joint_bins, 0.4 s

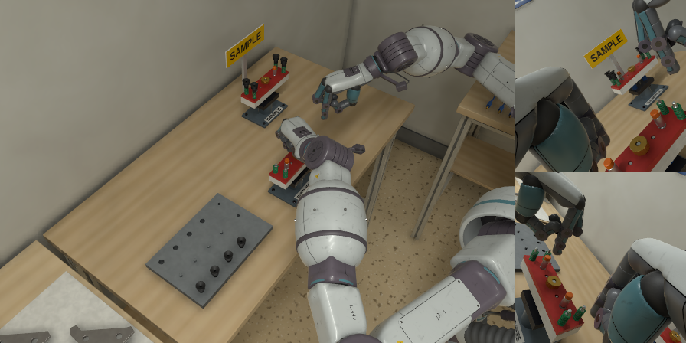R joints 119 30 -64 117 65 -65 36, 682 134 209, 18 27 -95, 59 74 32, 0, tips 29 55 100, 26 60 154, 9 55 93. L joints -13 97 64 132 66 -48 44, 667 300 197, 37 -13 -92, -88 26 -39, 0, tips 30 -54 100, 26 -60 154, 8 -54 93. Torso joints 283. Camera 92 997 1123, 47 -47 -75, -71 -71 0

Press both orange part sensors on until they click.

115 114 124 122 110 157 115 0 128 128 128 128 128 128 128 128 128 125 116 125 126 137 147 100 0 128 128 128 128 128 128 128 128 128 129
